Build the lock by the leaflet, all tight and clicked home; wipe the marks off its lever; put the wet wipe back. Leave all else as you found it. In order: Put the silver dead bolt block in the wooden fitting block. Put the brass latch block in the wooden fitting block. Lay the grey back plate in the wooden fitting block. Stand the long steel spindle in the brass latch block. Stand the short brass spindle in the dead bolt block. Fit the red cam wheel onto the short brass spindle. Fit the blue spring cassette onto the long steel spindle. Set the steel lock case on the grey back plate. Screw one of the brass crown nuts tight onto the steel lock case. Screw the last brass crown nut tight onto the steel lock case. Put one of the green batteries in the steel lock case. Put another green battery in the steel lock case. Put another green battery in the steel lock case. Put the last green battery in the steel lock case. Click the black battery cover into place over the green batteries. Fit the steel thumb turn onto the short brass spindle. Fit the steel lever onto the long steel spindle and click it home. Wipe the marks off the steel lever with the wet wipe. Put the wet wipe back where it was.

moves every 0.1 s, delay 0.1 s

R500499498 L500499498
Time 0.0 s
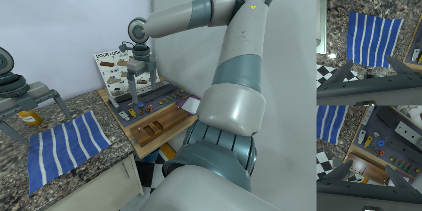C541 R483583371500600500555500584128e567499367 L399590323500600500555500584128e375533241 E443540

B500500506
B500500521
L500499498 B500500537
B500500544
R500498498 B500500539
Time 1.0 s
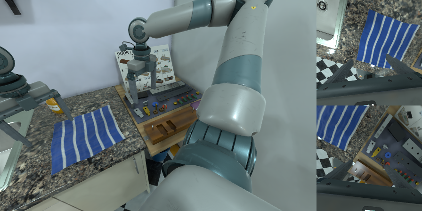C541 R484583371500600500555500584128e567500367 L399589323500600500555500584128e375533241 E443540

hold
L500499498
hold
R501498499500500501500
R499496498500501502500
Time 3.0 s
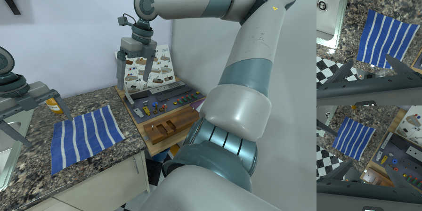C541 R472561362470595501561519577128e578499362 L399589323500600500555500584128e375533242 E443540

R489463481498504513500
R490461480498504514500e515502492
R491458478498503515500e516503491
R492456476498503515500e516502490
R494455473497503516500e517506491
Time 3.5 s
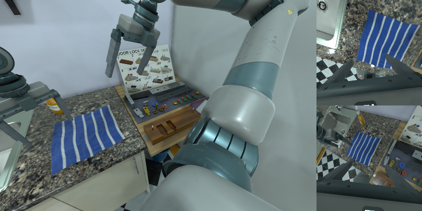C541 R468545354451587501560533573128e584500358 L399590323500600500555500584128e375533242 E443540

R496454472496503516500
R498452470496503517500
R500451468496502517500
R502450465495501517500
R505449463495501517500e518511491
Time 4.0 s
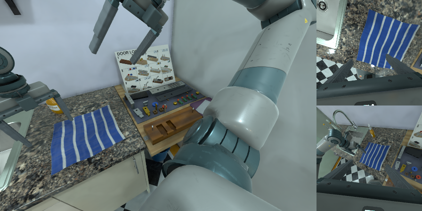C541 R467523341430572498552552567128e592504354 L399590323500600500555500584128e375533242 E443540

R508449461495500518500e519512490
R511449459495500518500e520513490
R515450456494499518500e519515491
R518451454493498518500e518517492
R522452452493497518500
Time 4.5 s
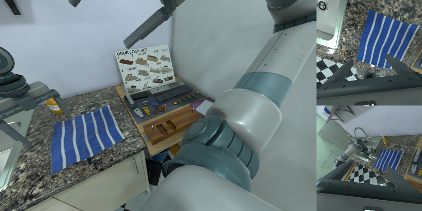C541 R471504326415553494538568563128e600509349 L399589323500600500555500584128e375533242 E443540

R525453450493497518500
R529456448493496518500
R532459445493495518500
R536462443494493517500e516523494
R539465442494493517500
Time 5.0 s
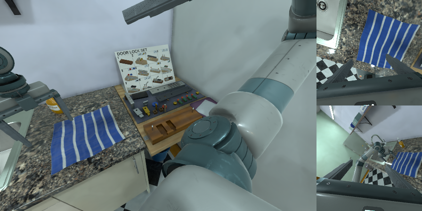C541 R483486305405528485515581557128e608517345 L399589323500600500555500584128e375533242 E443540

R542469441494492516500
R545474439493491516500
R548479439494490515500e511528498
R550484438494489515500e510529499
R553489438495488514500e509529499
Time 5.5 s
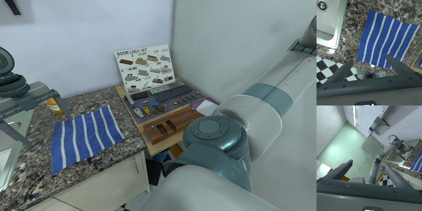C541 R502475280404504472489586550128e614527342 L399589323500600500555500584128e375533242 E443540

R554495437495487513500e507529501
R555501439496487512500e505529502
R554506443496487511500e503530505
R552509452497487510500e499530509
R548510465498487509500e493529515
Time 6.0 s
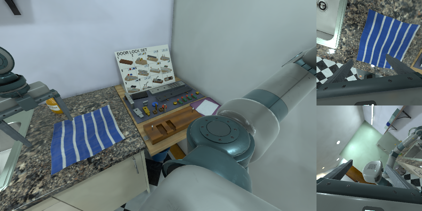C541 R526476255412484455464585539128e617539342 L399589323500600500555500584128e375533242 E443540

R541507482499489507500e487527524
R533504499499491506500e479523531
R526501512500492504500e472518537
R520499519501493503500e467513540
R515498520502494502500e465507539
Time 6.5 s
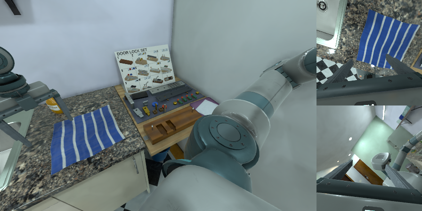C541 R538478256420477445454582533128e608549354 L399589323500600500555500584128e375533242 E443540

R511498518503494501500e464501537
R507498515504495500500e463495535
R503499513505495499500e463490532
R499499510506496498500e462486530
R497499507507496497500e461482527
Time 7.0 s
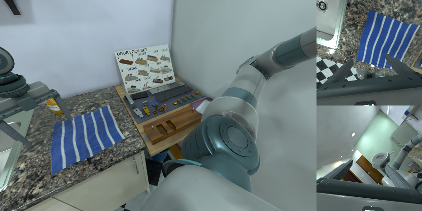C541 R541477264425481437451580534128e594548367 L399589323500600500555500584128e375533242 E443540

R494498504508497497500e462475524
R492499500509497497500
R489498495512498498500
R489496490516497500500
R491494484519496504500
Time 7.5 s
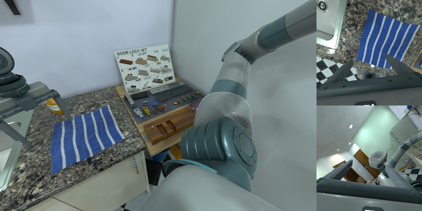C541 R538477265427493432452576543128e577533376 L399589323500600500555500584128e375533242 E443540

R494493481521494508500
R498493480521493511500
R500492479521491513500
R501492479520491513500e453458499
R501492478520490513500e450457496
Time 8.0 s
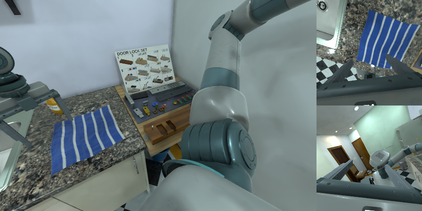C541 R536474257436505424435549558128e558513377 L399589323500600500555500584128e375533242 E443540

R500493477519490513500e450458492
R500494476518490513500e451460489
R501494476517490513500e453461486
R502494476516490512500e454463484
R501495476515490512500e454465481
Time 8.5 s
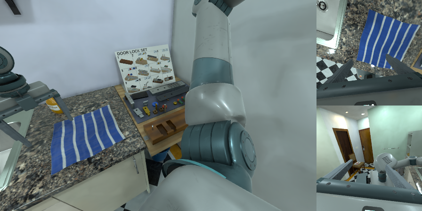C541 R536472249444514418422524558128e539494372 L399589323500600500555500584128e375533242 E443540

R501495475515489512500e455467479
R501496475514489512500e456469477
R501496475514489511500e457470475
R502497475513489511500e459472473
R502497474512489511500e460474471
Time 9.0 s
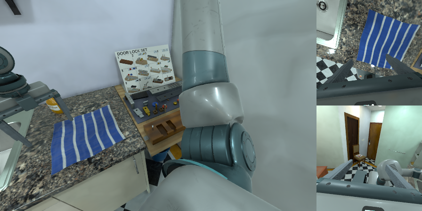C541 R537470239454523414412499547128e521480362 L399590323500600500555500584128e375533242 E443540

R502498475511490511500e462476470
R502499475511490510500e463478469
R502499475510490509500e465480468
R502500475510490509500e466482467
R502500476509490509500e467484467
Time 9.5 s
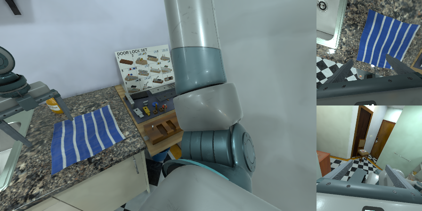C541 R537470230463531412407479531128e507470348 L399589323500600500555500584128e375533242 E443540

R502501476509490509500e469486467
R502501477508490508500e471487468
R502502477508491507500e472489468
R503502478507491507500e474490468
R503502478507491507500e476492468
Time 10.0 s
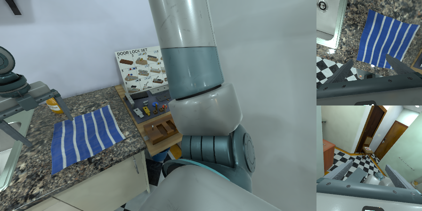C541 R538471220473538412408464513128e496464334 L399590323500600500555500584128e375533242 E443540

R503502479506492506500e477493469
R502503479506492506500e478494470
R502503480505493506500e479495471
R503504481505493505500e481497473
R503504482504493505500e482498474
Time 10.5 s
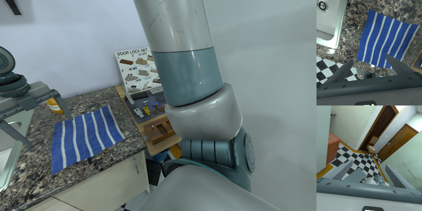C541 R539472212479543412410456500128e488461320 L399590323500600500555500584128e376533242 E443540

R503504483504493504500e483499475
R503503485504494504500e484499477
R502503486504495504500e486500478
R502503486504495504500e488500480
R502503487503495503500e488501482
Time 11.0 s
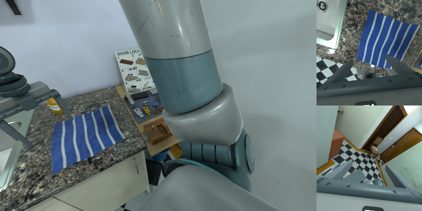C541 R539473207483547413413452491128e482459310 L399589323500600500555500584128e376533242 E443540

R503503488503496503500e489501484
R502503490502496502500e490501485
R502503491502497502500e491502487
R502502491502497502500
R502502493
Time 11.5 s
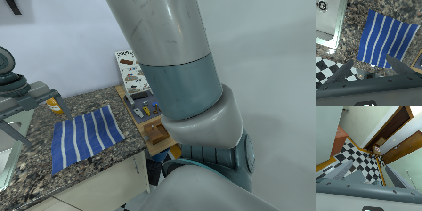C541 R540475204486549414415449484128e479459303 L399589323500600500555500584128e376533242 E443540

R502501494501498501500
R502501495501498501500
hold
R501500497
hold
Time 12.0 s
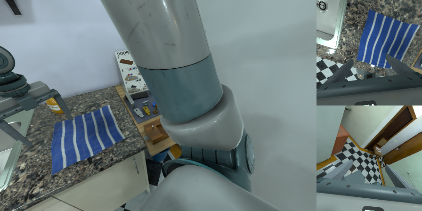C541 R540475202488550414417448481128e479459301 L399589323500600500555500584128e376533242 E443540

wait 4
R502500498
hold
hold
hold
R501500498
hold
hold
L501499499
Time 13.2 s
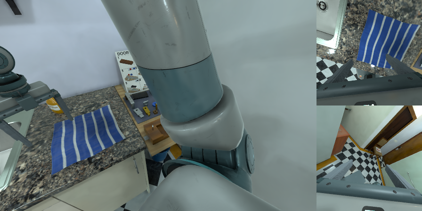C541 R540475201488550414416448481128e479459301 L399589323500600500555500584128e376533242 E443540

L503499499500499499500
L505500499501498498500
L508501499501497497500e499498498
L511501499501495495500e499496497
L515501500501493494500e499495496
L518500500501491492500e498497495
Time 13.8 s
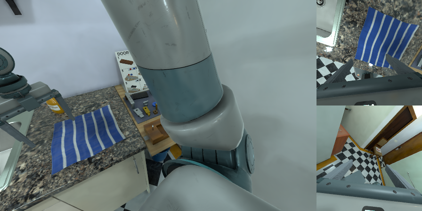C541 R541475201488550414417448481128e479459301 L403590323506600501549496587128e375532241 E443540

L522501500501490490500e498495495
L524501499501488488500e497494493
L527500499501485486500e497493493
L529498499500483485500e496493490
L532496499499480483500e496492490
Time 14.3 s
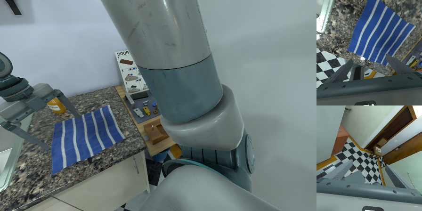C541 R540475201488550414416448481128e479459301 L413591323522598505532488594128e374529239 E443540

L533494500498478481500e496491489
L535492501497475479500e496491489
L534489502495473478500e496490488
L533486504493470476500e496490487
L531483506492467475500e496489486
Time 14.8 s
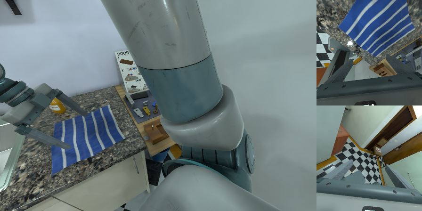C541 R540475201488550414416448481128e479459301 L428587324549586513487492599128e373524234 E443540

L527480509490464473500e496488485
L522477512488462472500e495489483
L516475515486459470500e495489483
L509474519484457469500e495489482
L501473522483455467500e496488481
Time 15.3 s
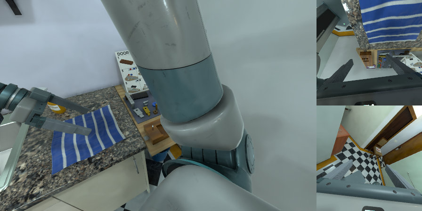C541 R540475202488550414416448481128e479459301 L435577331567566533438526574128e371518227 E443540

L492472525482453466500e497486481
L483472527481452465500e497487480
L476471529481452464500e498486481
L471470529482452463500e499486483
L468468527483453462500e501483483
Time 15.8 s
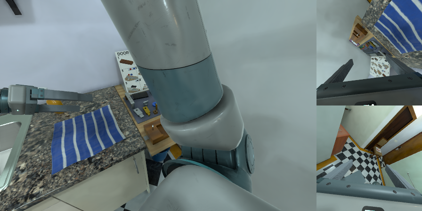C541 R540475201488550415416448481128e479459301 L427566343562544565434575511128e371511219 E443540

L467467525484455462500
L469466521485458462500
L473464518486460463500
L479464513487462464500
L484466509487464465500
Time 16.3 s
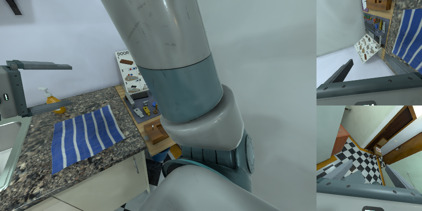C541 R540475202488550414416448481128e479459301 L416553350539534585484594470128e372504214 E443540

L486470503487466466500e510478492
L486475496487466467500e510479490
L481481488486466468500e509480487
L471488478485464468500e508480482
L458493468484461469500e507479476
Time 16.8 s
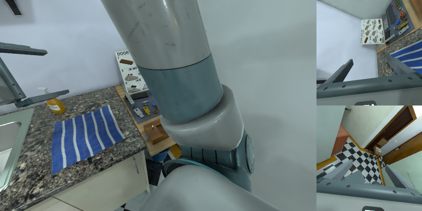C541 R540475202488550414416448481128e479459301 L406543347508541591553575461128e376494208 E443540

L445499455484457469500
L434502441484453469500
L427505428485450470500
L425507417485449471500
L428509408486450472500
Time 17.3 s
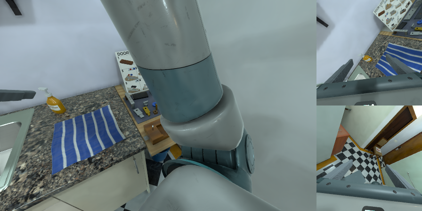C541 R540475202488550414416448481128e479459301 L380544324477562575592540496128e378488192 E443540

L436510402487451473500
L446510398489453474500
L458509398489455476500e505499451
L469509400490457477500
L481508405490460478500
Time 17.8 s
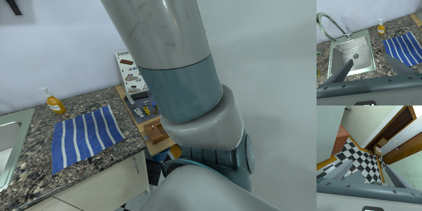C541 R540475202488550415416448481128e479459301 L357549279465585539581506559128e379487170 E443540

L490508410490463478500
L498507417490467479500
L504505423491471481500
L509504431491474482500
L513502438492477484500
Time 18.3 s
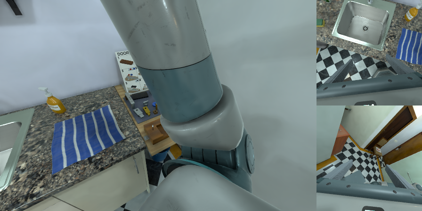C541 R540475202488550415416448481128e479459301 L357551249478596517550497586128e381490153 E443540

L515501446492480485500
L515500453493483487500
L514499460494485489500
L512499467494488490500
L511498473495490492500
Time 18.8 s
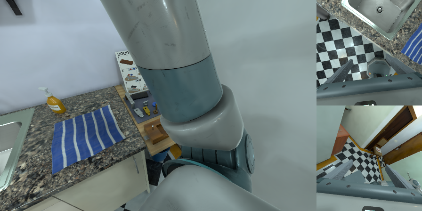C541 R540475202488550415416448481128e479459302 L363552228495600503525498597128e383494144 E443540

L510498480496493494500
L508498486497495496500
L506499492
hold
L502499499
